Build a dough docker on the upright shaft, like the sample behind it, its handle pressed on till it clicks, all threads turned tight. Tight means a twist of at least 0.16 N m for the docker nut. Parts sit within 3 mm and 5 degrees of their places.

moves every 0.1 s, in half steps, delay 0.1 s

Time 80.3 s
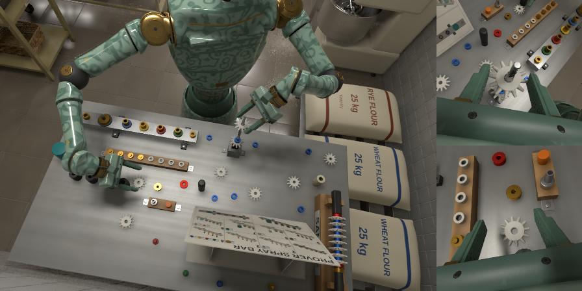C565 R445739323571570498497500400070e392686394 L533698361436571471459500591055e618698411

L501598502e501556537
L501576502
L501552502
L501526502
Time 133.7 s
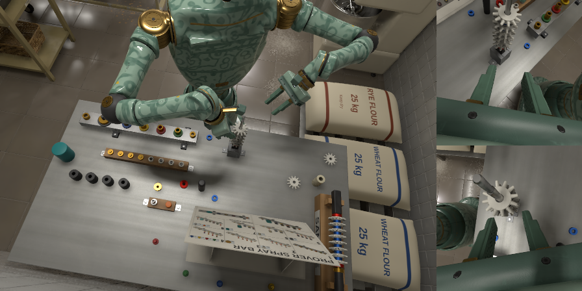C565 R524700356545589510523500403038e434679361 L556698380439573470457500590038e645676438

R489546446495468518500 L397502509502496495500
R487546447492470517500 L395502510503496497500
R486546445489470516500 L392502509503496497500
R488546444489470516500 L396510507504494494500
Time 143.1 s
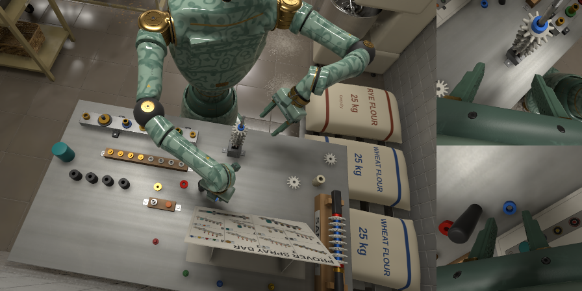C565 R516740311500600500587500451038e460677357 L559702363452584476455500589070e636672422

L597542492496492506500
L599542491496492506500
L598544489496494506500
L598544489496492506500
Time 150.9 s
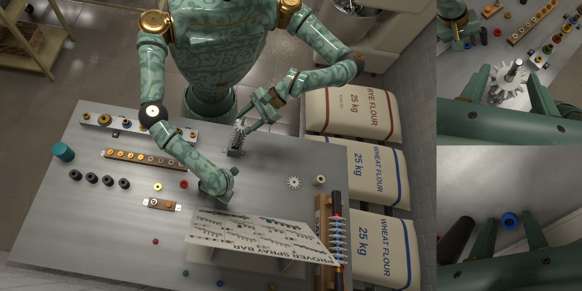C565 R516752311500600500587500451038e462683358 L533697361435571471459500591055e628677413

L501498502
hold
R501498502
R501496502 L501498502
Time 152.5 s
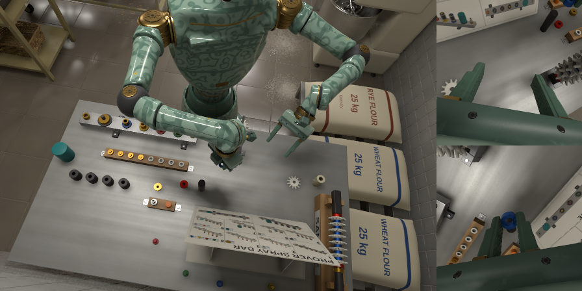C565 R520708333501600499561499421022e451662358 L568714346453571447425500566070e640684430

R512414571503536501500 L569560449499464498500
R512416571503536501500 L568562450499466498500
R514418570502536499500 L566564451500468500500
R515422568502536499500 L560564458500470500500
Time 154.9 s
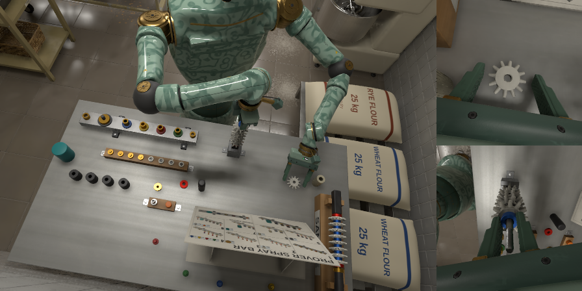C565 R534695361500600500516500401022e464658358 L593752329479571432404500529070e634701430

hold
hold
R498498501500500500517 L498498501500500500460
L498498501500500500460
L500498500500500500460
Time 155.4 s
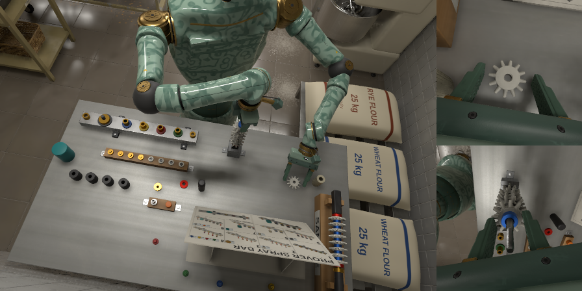C565 R534695361500600500516500401039e464658358 L593752329479571432404500529056e634701430

L501498502500500500490
R501488502 L499488503500500500490
R501472502 L498468501500500500490
R501446502 L492442506500504500500
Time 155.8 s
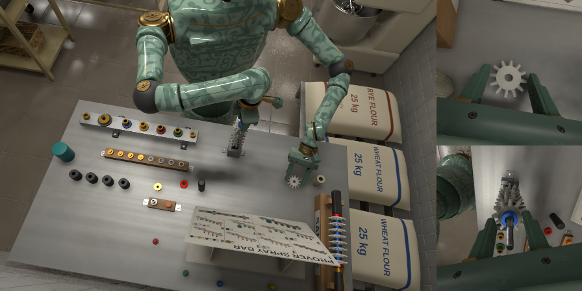C565 R534693361500600500516500401039e464657358 L593750329479571432404500529055e635701430

R498420501 L476420515500510500500
R488434492500500496508e488468508 L464406523500516500500
R468484477502502486500 L454402529500520500500
R451532463504502479500 L448404530500524500500
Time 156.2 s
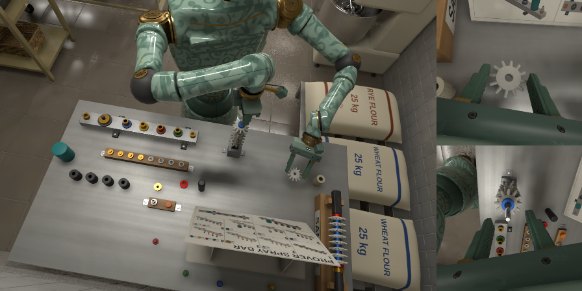C565 R533680360503600500516499401047e463648360 L587732332474570434407500537055e638693430

R444558457504500474500 L446406531502524499500
R446566458504500474500 L447406533502524499500
R447568460504500474500 L447406534501524502500
R445568461504500474500 L447404533501524502500
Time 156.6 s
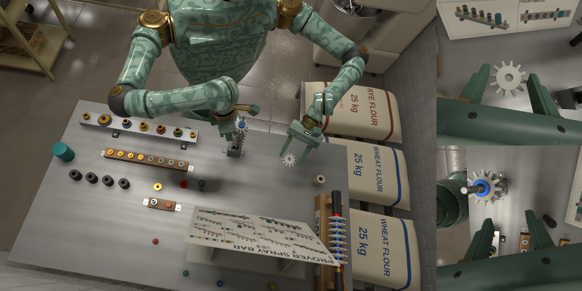C565 R521692350522598503515499401047e445664358 L576712339463571440415501553055e640684429

R445568461504502474500 L445404533500524500500
R445568459504502474500 L446404535500524500500
R445568459504500474500 L447406534500524500500
R445568459504500474500 L447406534500524500500
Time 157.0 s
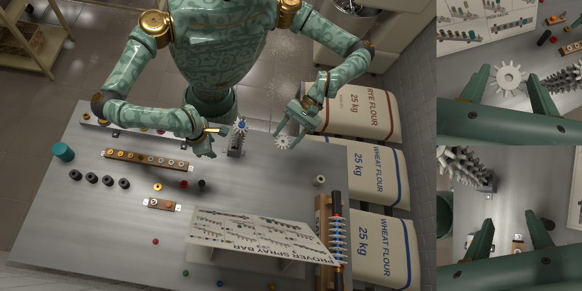C565 R509707341541591505515499401047e426680364 L565692346453571447425501567055e639675426

R445568459504500474500 L447404534500524500500
R445566459504502474500e454550545 L444406536503526501500
R445566459502502475500 L441410539503528501500
R447568460503500477500 L437438541500528500500
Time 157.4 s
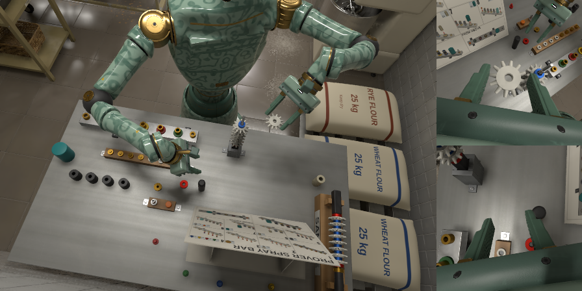C565 R497722332558581508514500401047e414692374 L553672354444571457439500579055e635664420

R451568463503500477500 L433484545498530501500
R462562473503502481500 L438522537498526501500
R477552484502502490500 L447542519501518502500
R490534493500500496500 L457542506501510502500
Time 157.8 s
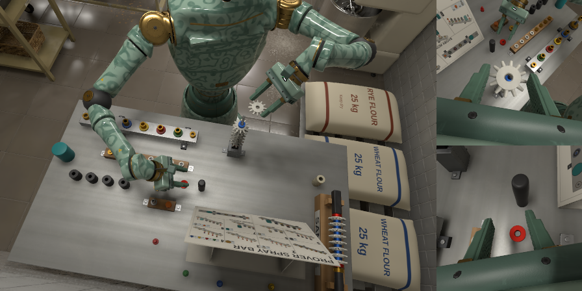C565 R488736324569571509514500401047e410699380 L540670362437571468456501590055e630662415

L463534497500504500500
L476520495
L490506498
L498500501
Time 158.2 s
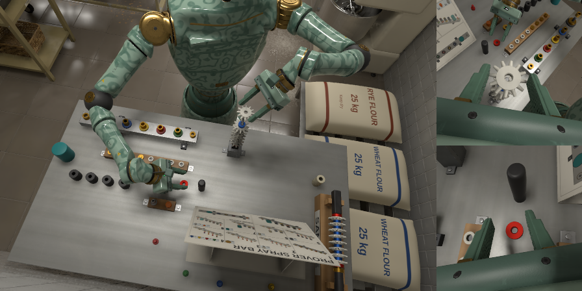C565 R487739324570570510514500401047e410700381 L533676361436571471458500591055e626665411

hold
hold
R498514501 L501506502
R498530501 L501516502
R501538502 L500522500
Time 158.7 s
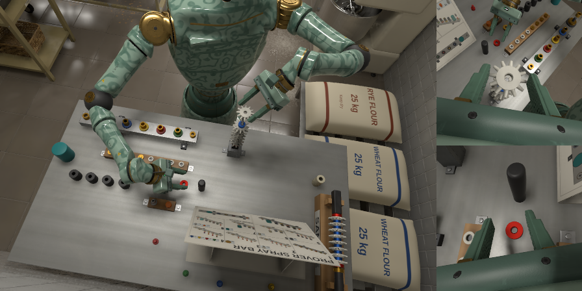C565 R487740324570571509514499401047e411701381 L533677361436571470458500591055e626666411

R501538502 L500526500
R498534501 L501540502
R498526501 L501552502
R501514502 L500548500
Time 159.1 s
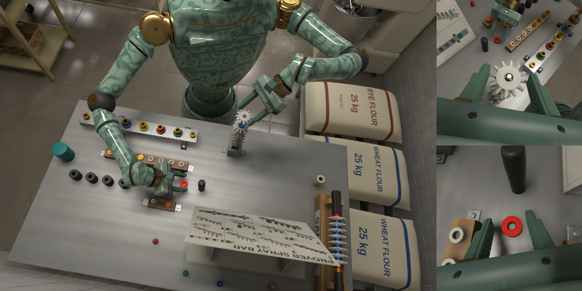C565 R487748324570570510514500401047e412704381 L533682361436571470458500591055e627670411

L500536500
L501518502
hold
hold
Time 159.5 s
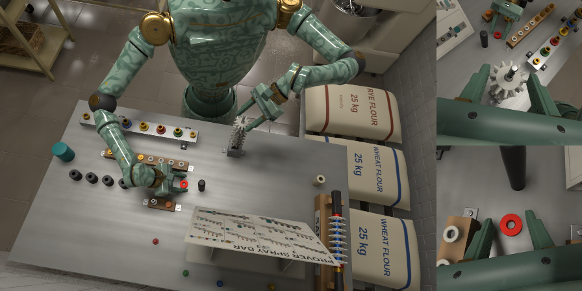C565 R487751324570571509514500401047e412705381 L533692361436571470458500591055e627674412

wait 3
R500498500
hold
hold
R501498502500500500460 L499500503500502500515
R501498502500500500460
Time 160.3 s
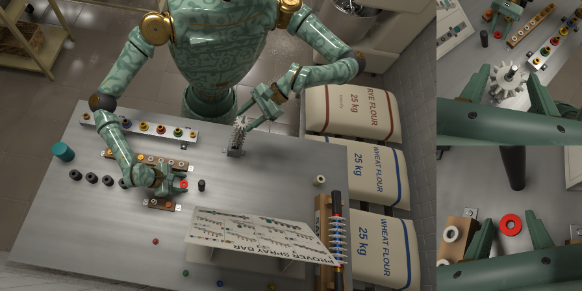C565 R487750324570571509514500401047e412705381 L533692361436571471458500591060e627674412

R500498500500500500460 L500500500500500500500
R500498500500500500490 L500498500
R500496500500500500490 L503498503
R501480502500500500490 L517490510
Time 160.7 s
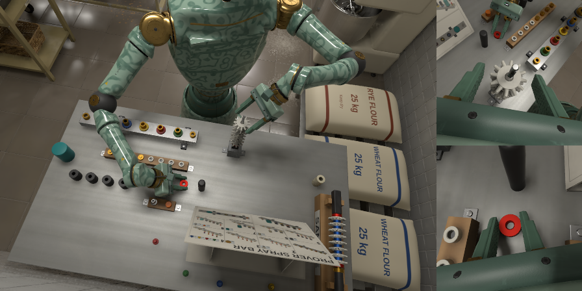C565 R487750324570571510514500401031e413705381 L533692361436571471459500591070e627675412

R502460504 L536484517
R511434510 L563484529
R521416517 L586490541
R528408525 L597506545
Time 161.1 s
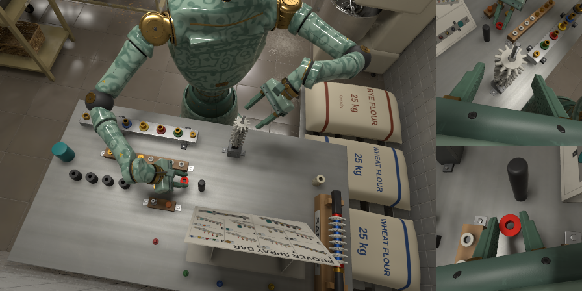C565 R488742325570571509513500401031e411702381 L541689364436571471459500591070e633674418

R535408530 L597526545e558508597
R539410533 L594536544
R539410533 L589534542
R539408533 L570526534
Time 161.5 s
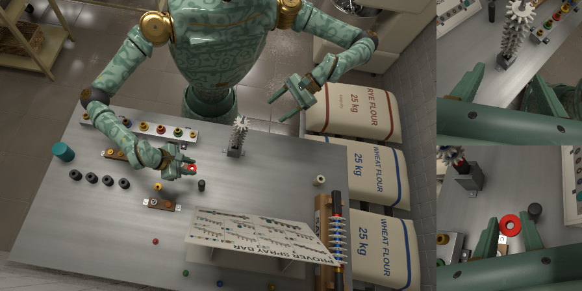C565 R496720332570571509514500401031e409696379 L564694375435570471459500591070e646676439

R539410533 L550518524
R541412534 L525510511
R543414538 L508504503
R547418541
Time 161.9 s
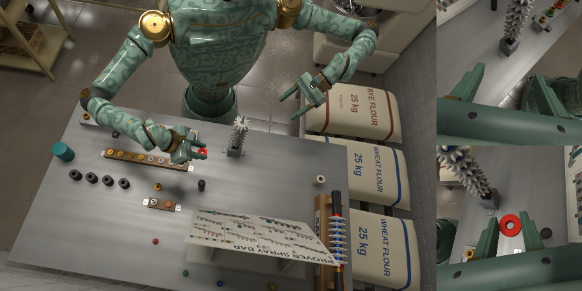C565 R505701339570571510514500401031e412690375 L573697379435570471459500591070e650676451

R550422543499498498500
R556426547
R560430550
R562436551
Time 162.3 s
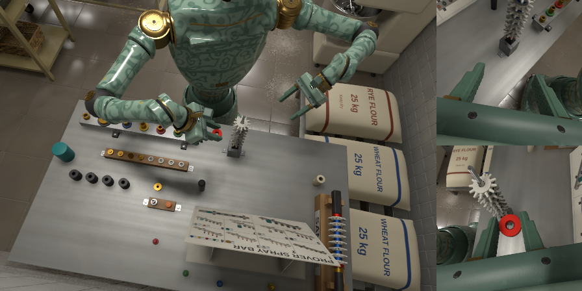C565 R515686348570571510514499401031e420685368 L573698379435571471459500591070e650676451

R562444551
R559462544500498500500e561486475
R553480531e553494481
R544496520
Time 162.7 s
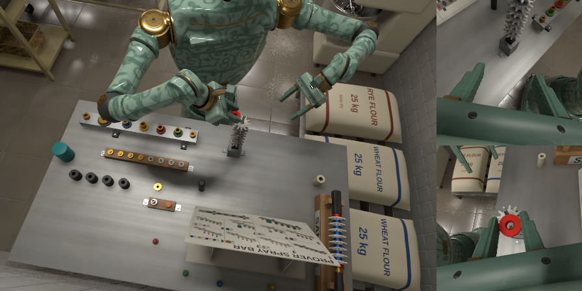C565 R529675359569571511515500401031e432679362 L573698379435571471459500591070e650676451

R534506513
R518504507
hold
hold
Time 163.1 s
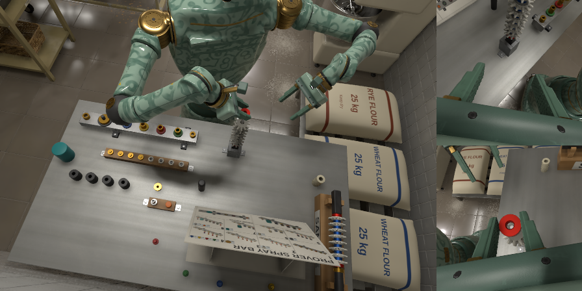C565 R535675361570571511515500401031e439679360 L573698379435571471459500591070e650676451

hold
hold
R501510502
R500522500
R500532500
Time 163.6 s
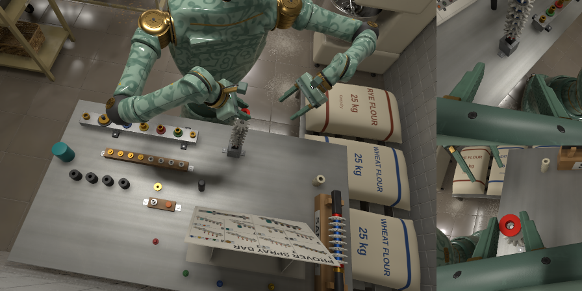C565 R535676361570571511515500401031e439680360 L573698379435571471459500591070e650676451

R500540500
R499546503
R499544503
R498526501
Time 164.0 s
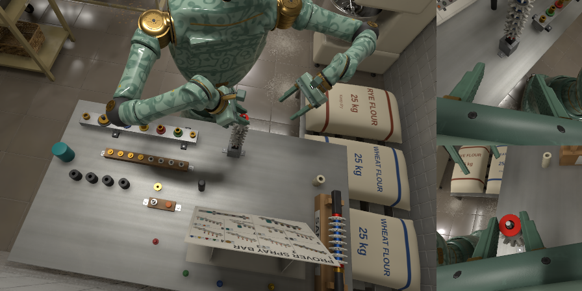C565 R536685361570571511515500401031e437685361 L573698379435571471459500591070e650676451

hold
R501500502
hold
hold
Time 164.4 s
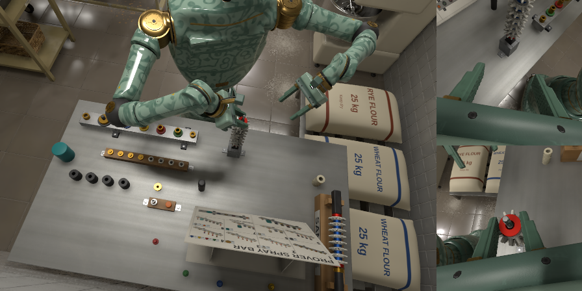C565 R536688361570571511515500401031e436687362 L573698379435571471459500591070e650676451

hold
R498498501500500500516
hold
hold
hold
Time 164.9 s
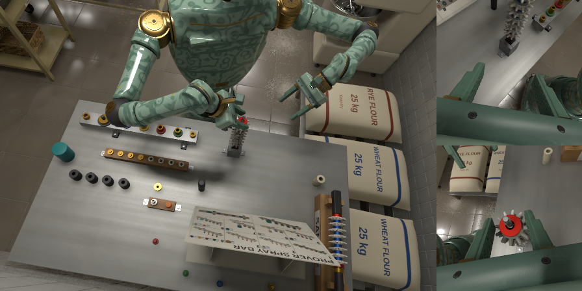C565 R535688361570571511515500401047e436687362 L573698379435571471459500591070e650676451

R491494500
R472486497
R445488490499496503497
R420498477498490510500
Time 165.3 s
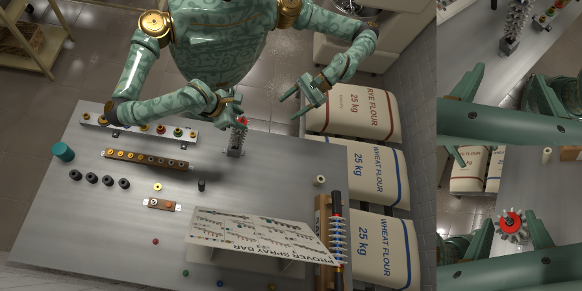C565 R533687361570571511515500401047e433686363 L573698379435571471459500591070e650676451

R409518468497484517500
R415544461496478521500
R420558459494474525500
R422562458493474527500
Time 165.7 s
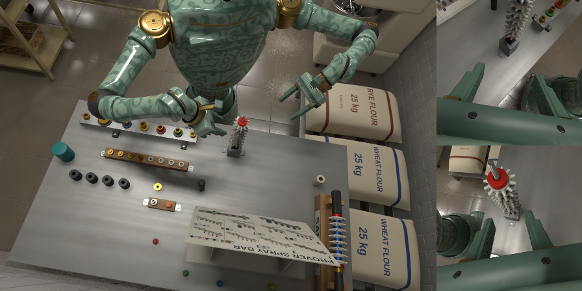C565 R515691354561578516526499403044e422682367 L573698379435571471459500591070e650676451

R421562456490474526500
R421562456487474525500
R421562456487472525500
R421562454487472525500
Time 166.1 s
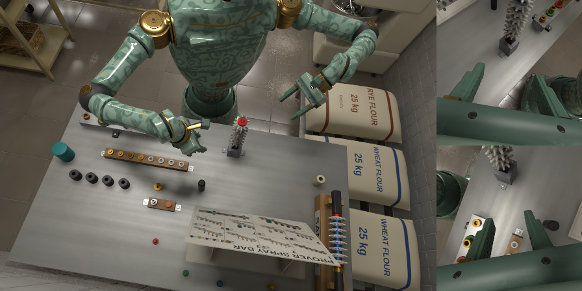C565 R499704344542589519545499411044e416678369 L573698379435571471459500591070e650676451

R422562454485474524500
R422562454483474525500
R422560452482474523500
R423560451481474522500
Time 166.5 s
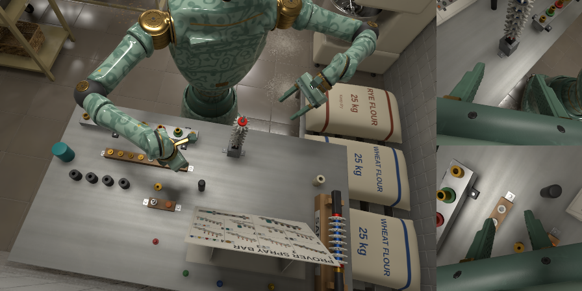C565 R484716336524596517560499420044e414676370 L573698379435571471459500591070e650676451

R424562453480474520500
R427564454480474520500
R439562461483480516500
R463554477489488509500
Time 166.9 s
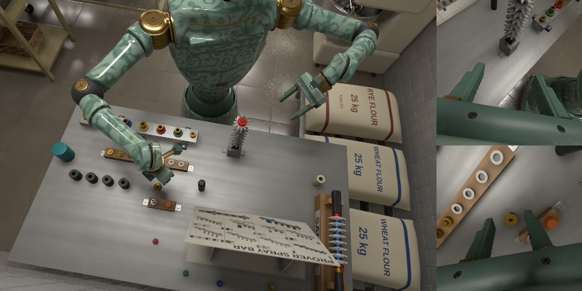C565 R466732324505600505576499435044e412676372 L573698379435571471459500591070e650676451

R484538489494494505500
R496516495
hold
hold
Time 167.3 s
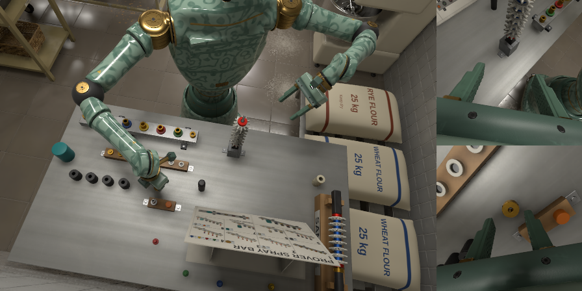C565 R461740320501600500580500440044e411679373 L573698379435571471459500591070e650676451

hold
R501514502
R503530501
R502538499
R500538500
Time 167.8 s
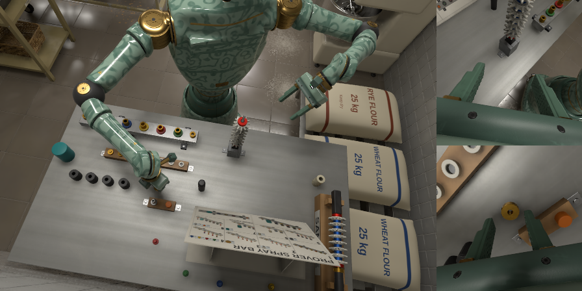C565 R461743320500600500580500440044e412680373 L573698379435571471459500591070e650676451

R499532503
R499526503
R500514500
hold
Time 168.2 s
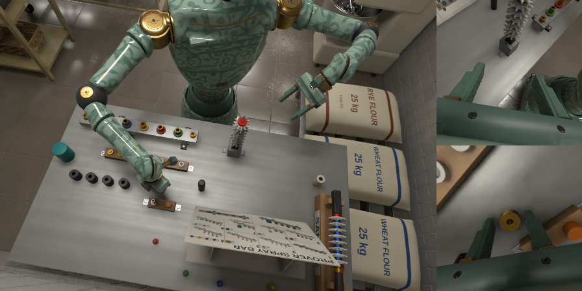C565 R461750320500600500580500440044e412683373 L573698379435571471459500591070e650676451

hold
hold
R501498502500498500460
R501498502500498500460
R500498500500500500467
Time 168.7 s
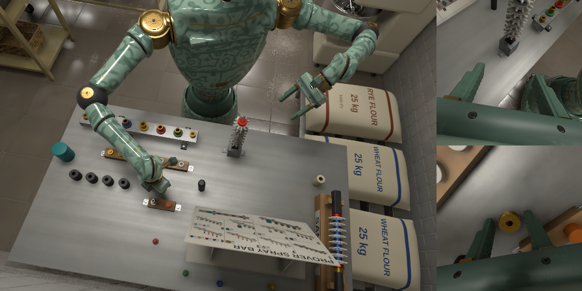C565 R461751320501600500580500440033e413684373 L573698379435571471459500591070e650676451

hold
R501490502
R501472502
R510448509500504500500
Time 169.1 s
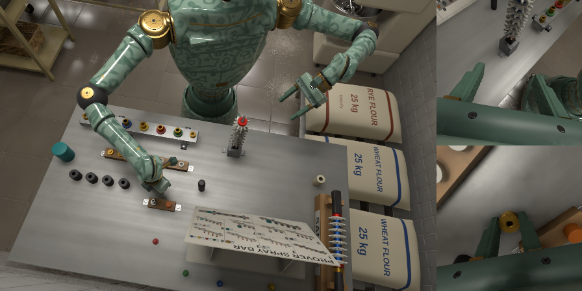C565 R462750320501600500580500440027e412683373 L573698379435571471459500591070e650676451

R530428517500510500500
R545420528500516500500
R559424535500520500500e514482487
R565428539500522500500
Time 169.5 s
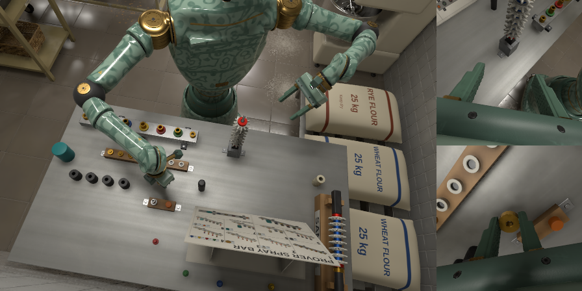C565 R467737323501600499576499435027e412678372 L573698379435571471459500591070e650676451

R568430540500522500500
R568428540500522500500
R569430542502522499500
R568430540502522499500
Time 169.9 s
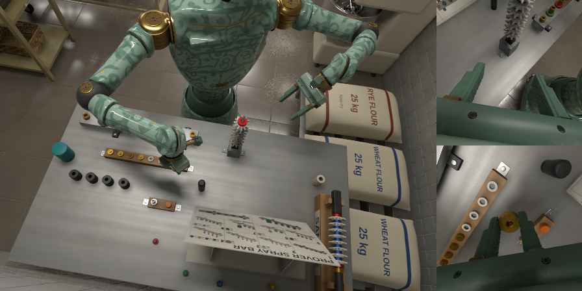C565 R481721332500600499564499423027e418674368 L573698379435571471459500591070e650677451

R566430541500520500500
R566430541500522500500
R566430541500522500500
R568428540500522500500
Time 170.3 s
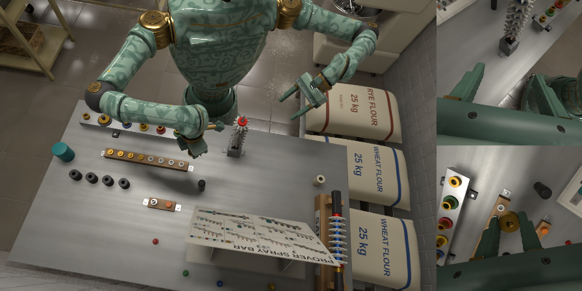C565 R494708340500600499552499415027e428667363 L573698379435571471459500591070e650677451

R568428540500522500500
R566430541500522500500e567468488
R566430541499520498500
R566432541499520498500
